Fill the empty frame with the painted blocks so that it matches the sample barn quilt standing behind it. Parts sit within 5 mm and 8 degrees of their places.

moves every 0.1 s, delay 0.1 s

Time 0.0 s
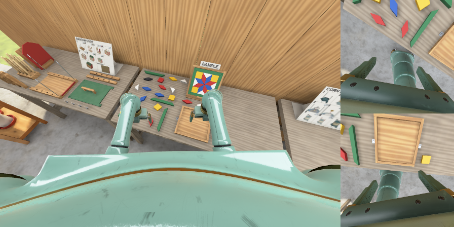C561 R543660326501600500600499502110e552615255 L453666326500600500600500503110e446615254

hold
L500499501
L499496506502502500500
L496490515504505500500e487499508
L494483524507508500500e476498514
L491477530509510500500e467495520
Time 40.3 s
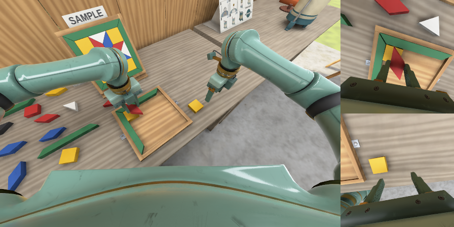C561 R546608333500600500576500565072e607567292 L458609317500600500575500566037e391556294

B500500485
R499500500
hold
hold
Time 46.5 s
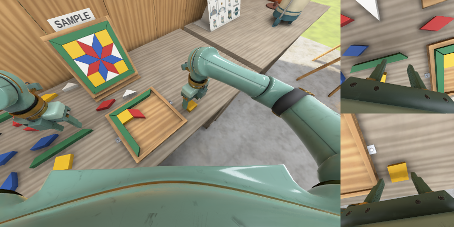C561 R522616329500600500575500566072e588574300 L397607292500600500599500516056e360536232

L448502478500514500500e506479459
L448503478500514500500e507484463
L448504479500514500500e508488470
L448505479500514501500e507491475
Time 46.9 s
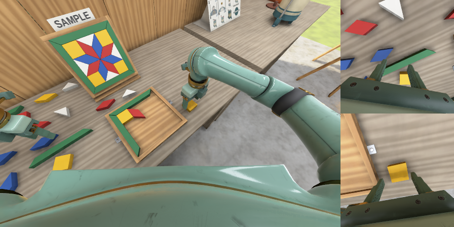C561 R522616329500600500575500566072e588574300 L375608283501600501600499496056e363528216

L448506479500514501500e506496481
L448506479500514501500e505498484
L448508478500514501500e504501488
L449508479500514501500e502504493
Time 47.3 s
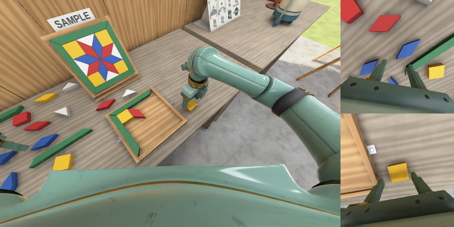C561 R522616329500600500575500566072e588574300 L353611274500600500597500476056e365527209

L452508481500513500500e501505495
L458508483500511500500e499507500
L468507487500509501500
L479505492500506501500
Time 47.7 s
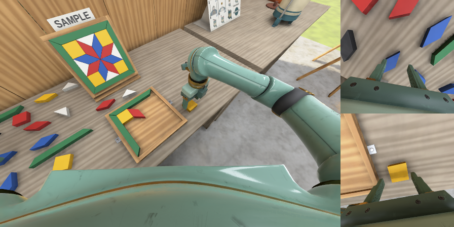C561 R522616329500600500575500566072e588574300 L336614267501600500592500461056e365529208

L489502496500504501500
hold
hold
L500500500
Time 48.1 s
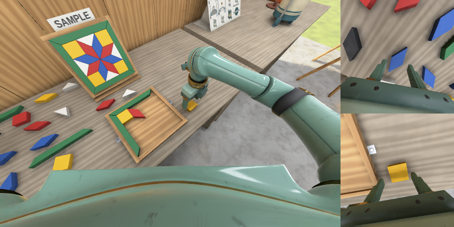C561 R522616329500600500575500566072e588574300 L333615266500600500590500457056e365530208

hold
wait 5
L500500501
hold
hold
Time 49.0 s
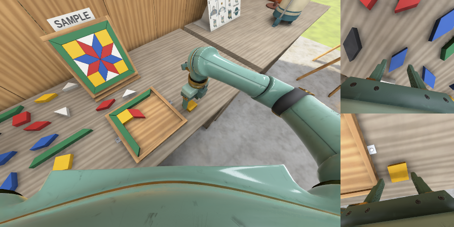C561 R522616329500600500575500566072e588574300 L332615266500600500590500457056e365530209

hold
L501505500
L501512501500499500500
L500513501
L500510501
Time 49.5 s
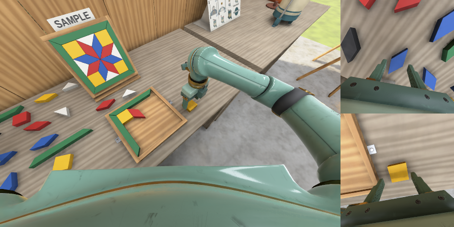C561 R522616329500600500575500566072e588574300 L333619266500600500591500458056e364531210

L500506500
L501503500
hold
hold
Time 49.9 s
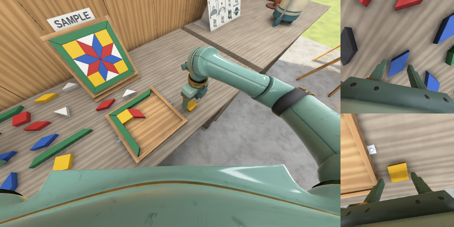C561 R522616329500600500575500566072e588574300 L333621266500600500591500458056e364531211

hold
L500499499500500500460
L500499499500500500460
L500500500500500500461
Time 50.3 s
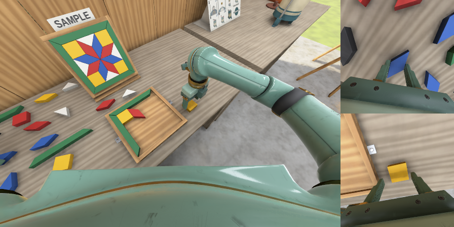C561 R522616329500600500575500566072e588574300 L333621266500600500591500458037e364531211

L500500500
L500493500
L500482500
L506477501500501500500
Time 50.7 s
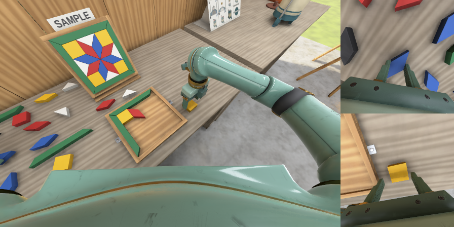C561 R522616329500600500575500566072e588574300 L333618266500600500591500458037e364530210

L517479504500502500500
L530484509500503500500e503496493
L542489514500504500500e502497495
L549492516500504499500e500498501
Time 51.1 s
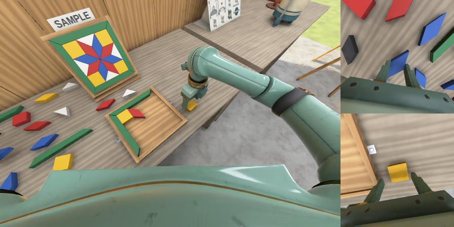C561 R522616329500600500575500566072e588574300 L344611270499600500589501455037e366528207

L552494516500505499500e499497505
L553496516500505499500e497500510
L553496517500505499500e496502513
L552496517500505499500e494504517
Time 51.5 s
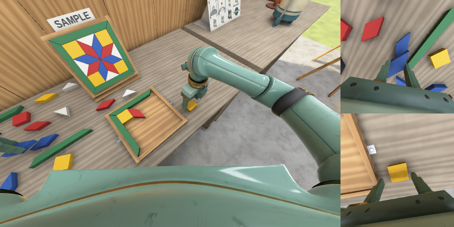C561 R522616329500600500575500566072e588574300 L366609277499600500586501449037e365527210

L553498516500505499500e493507522
L553498517500505500500e492510528
L552499516500505500500e492513532
L552499517500505499500e493516537
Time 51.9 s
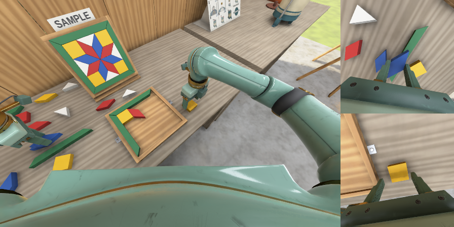C561 R522616329500600500575500566072e588574300 L388608284499600500582501443037e361531221

L552499517500505499500e494521542
L553500516500505499500
L552500517500505500500
L552501516500505500500
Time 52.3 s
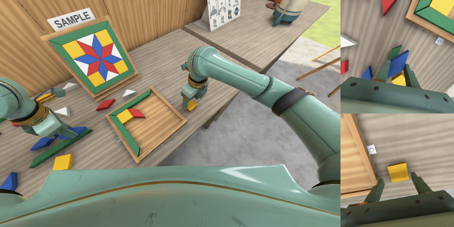C561 R522616329500600500575500566072e588574300 L410608292500600500577500437037e360541240

L552502517500505500500
L552502517501505500500
L552503516501505499500
L552504516500504499500
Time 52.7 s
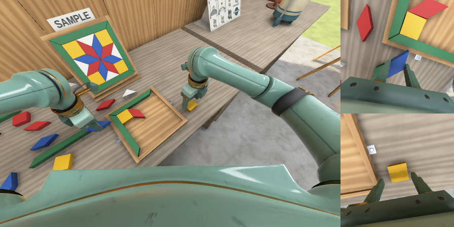C561 R522616329500600500575500566072e588574300 L431609299500600500573500431037e368553265

L552504516500504500500
L549504515500505500500
L543503513501504499500
L532503510501503499500
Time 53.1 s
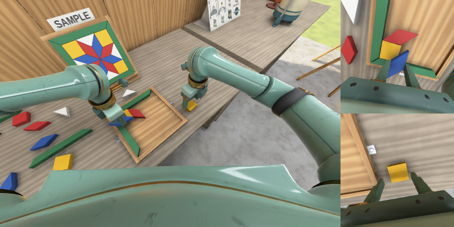C561 R522616329500600500575500566072e588574300 L452611305500600500568500427037e382559285

L521502506
L512501503500501500500
L505500501
hold
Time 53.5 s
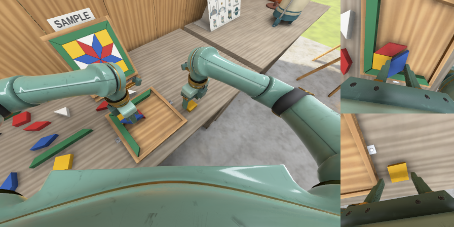C561 R522616329500600500575500566072e588574300 L458612307500600500567500426037e388560290

hold
hold
hold
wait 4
L502501499500501500500
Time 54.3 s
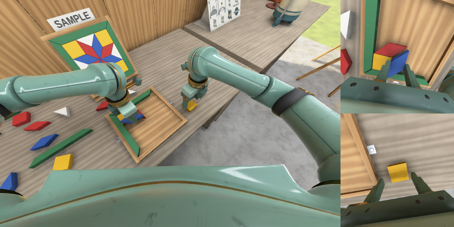C561 R522616329500600500575500566072e588574300 L458612307500600500567500426037e388560290

L504504498
L503507498
L501510499
L499510500
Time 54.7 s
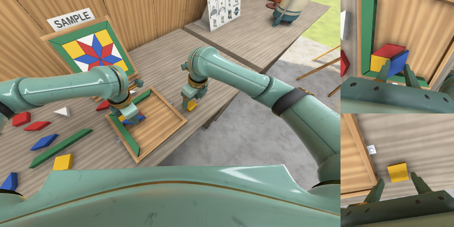C561 R522616329500600500575500566072e588574300 L459615307500600500566500425037e389562290

L498509501
L497506501
L498503501
hold
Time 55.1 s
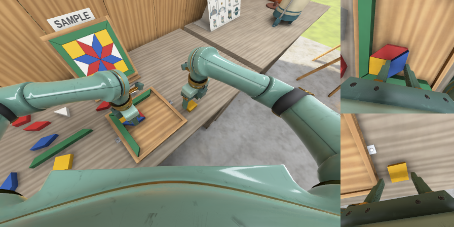C561 R522616329500600500575500566072e588574300 L458618307500600500566500425037e388564289

hold
hold
L500500499500500500510
L500500499500500500509
hold
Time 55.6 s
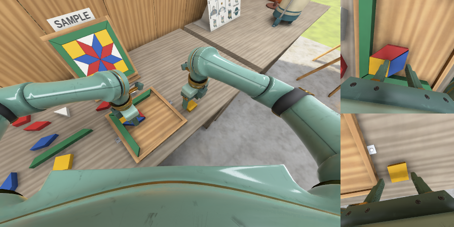C561 R522616329500600500575500566072e588574300 L458618307500600500566500425046e388564289

hold
L500494500
L500484500
L493480498500502500510
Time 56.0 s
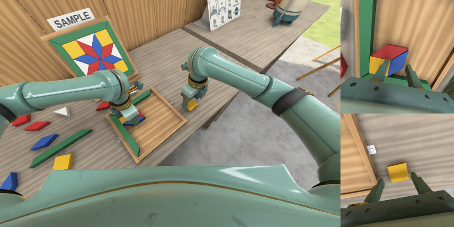C561 R522616329500600500575500566072e588574300 L458615307500600500566500425046e388562289

L481486495500505500500
L467492491500508500500
L455494488500511500500
L449494486500512500500
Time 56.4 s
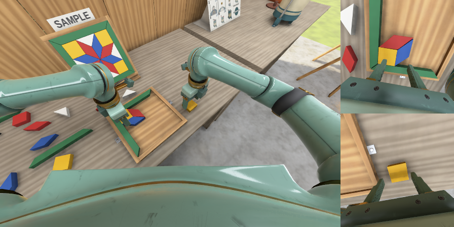C561 R522616329500600500575500566072e588574300 L445611304500600500558500418056e377557280

L448493485500513500500
L448494484499513500500
L448495483499513500500
L448496483500512500500
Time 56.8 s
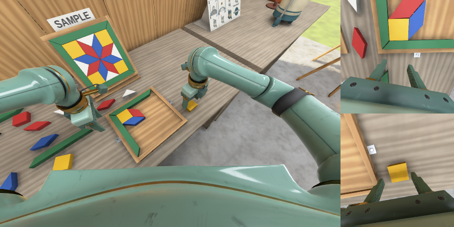C561 R522616329500600500575500566072e588574300 L423608298501600500542500409056e364549256

L448496482500513501500
L449497481500513501500
L449498481500513500500
L449499480500513500500
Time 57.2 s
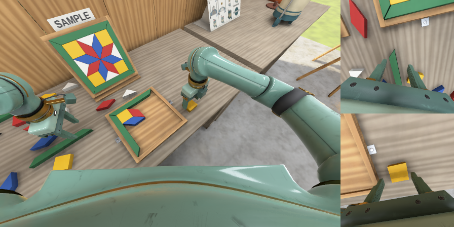C561 R522616329500600500575500566072e588574300 L402607290501600500524500403056e360536233

L449499479500513500500
L450500478500513500500e508480459
L450500478500513501500
L451501477500513501500
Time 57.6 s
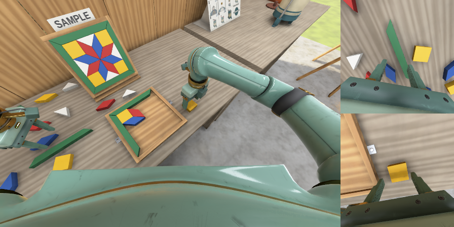C561 R522616329500600500575500566072e588574300 L380607281500600500506500400056e363527215

L451502476500513500500
L451503476500513500500e509496476
L452504475500513500500e508500479
L452504474500513501500e507502483
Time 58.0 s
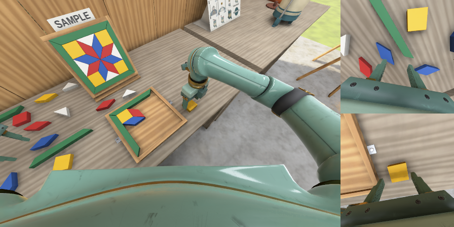C561 R522616329500600500575500566072e588574300 L360608271501600500487500401056e367524205

L452505474500513501500e505504487
L453506473500513501500e504506489
L454506473500513500500e502508492
L454507472500513500500
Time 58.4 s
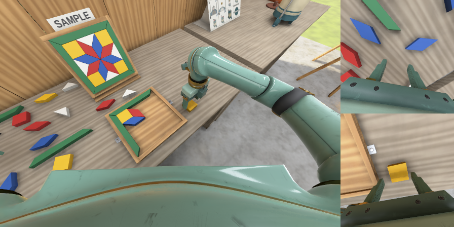C561 R522616329500600500575500566072e588574300 L340611260501600500469501405056e369527200

L454508472500513501500
L458508473500513501500
L463507476500511501500
L472505482500508501500
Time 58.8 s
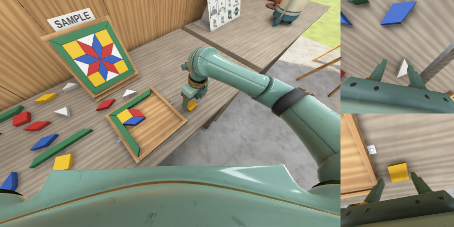C561 R522616329500600500575500566072e588574300 L322614248501600500453501412056e368531200

L482504488500506501500
L490502493
hold
hold
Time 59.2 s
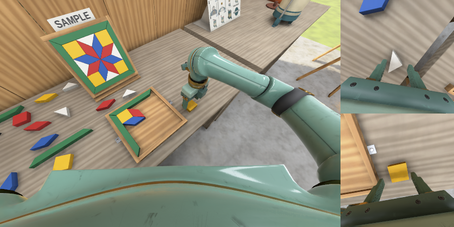C561 R522616329500600500575500566072e588574300 L317616244500600500448501414056e368533201

hold
hold
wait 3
L500500501
hold
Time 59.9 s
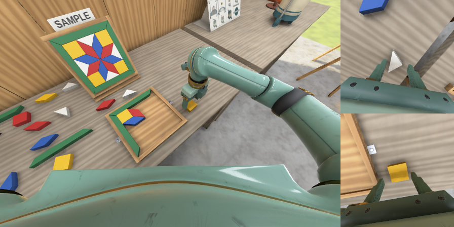C561 R522616329500600500575500566072e588574300 L317616245500600500448500414056e367533201

hold
hold
L498505502
L496511504500501500500
L497514503
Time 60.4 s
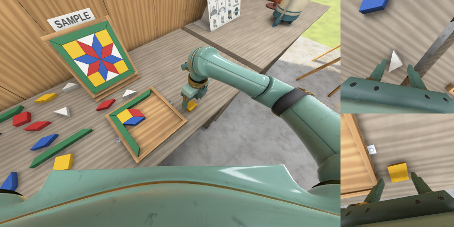C561 R522616329500600500575500566072e588574300 L316617246500600500448500415056e366534203

L499511501
L500506499
L500502499
hold
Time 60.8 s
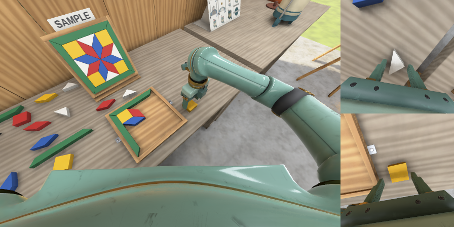C561 R522616329500600500575500566072e588574300 L316621246500600500448500415056e366535204

L500500500
L500500500500500500460
L500500500500500500460
L501500500500500500461
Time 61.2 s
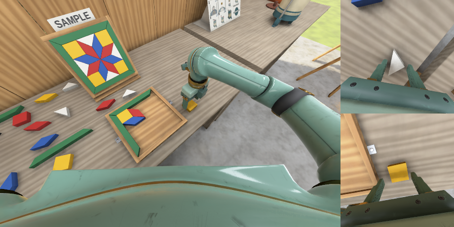C561 R522616329500600500575500566072e588574300 L316621246500600500448500415037e366535204

hold
L500498499
L500488499e502500495
L502478500
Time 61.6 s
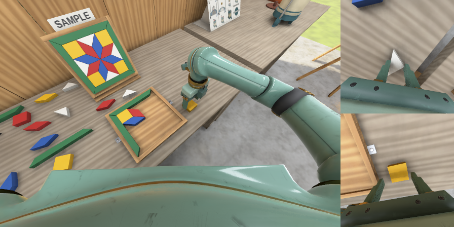C561 R522616329500600500575500566072e588574300 L316619246500600500447500415037e366535203

L511477506500497500500
L522481512500494500500
L535487519500491500500
L545491524500488499500
